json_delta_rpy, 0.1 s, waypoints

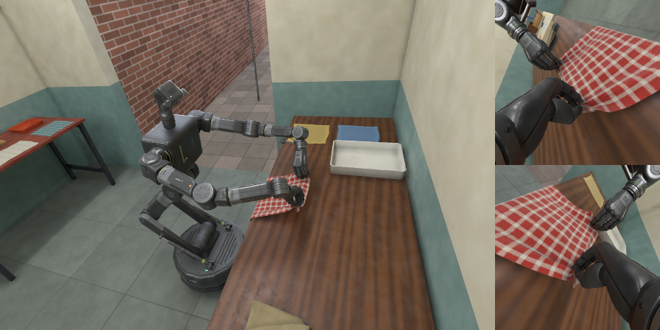R 662 -120 88, 25 1 -97, -4 100 0, 0, tips 11 50 120, 20 55 125, 3 58 126, -13 49 122, -28 51 110. L 659 104 88, 24 -3 -97, 12 99 0, 0, tips 14 -46 121, 22 -58 126, 3 -58 126, -13 -51 122, -27 -53 110. Base. Camera 861 -1000 986, -34 74 -58, 94 32 -13

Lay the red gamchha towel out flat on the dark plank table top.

{"right": {"position": {"x": 1.8, "y": 0.7, "z": -1.6}, "rotation": {"roll": -0.1, "pitch": -0.8, "yaw": 0.1}, "thumb": {"thumb_x": 7.5, "thumb_y": 20.8, "thumb_z": -12.2}, "index": {"index_x": -0.2, "index_y": -18.5, "index_z": -8.1}, "middle": {"middle_x": 1.4, "middle_y": -11.0, "middle_z": -6.2}, "ring": {"ring_x": 0.0, "ring_y": -0.2, "ring_z": -0.1}, "little": {"little_x": 0.0, "little_y": 0.9, "little_z": 0.0}}, "left": {"position": {"x": 1.9, "y": 0.6, "z": -2.0}, "rotation": {"roll": 0.0, "pitch": 0.1, "yaw": 0.0}, "thumb": {"thumb_x": 2.1, "thumb_y": -8.1, "thumb_z": -3.1}, "index": {"index_x": -1.1, "index_y": 9.9, "index_z": -3.8}, "middle": {"middle_x": 1.4, "middle_y": 5.9, "middle_z": -2.9}, "ring": {"ring_x": 0.0, "ring_y": 0.1, "ring_z": 0.0}, "little": {"little_x": -0.8, "little_y": -0.9, "little_z": 0.0}}, "base": {"forward": 127.4, "left": 2.2, "turn_left": 0.0}}
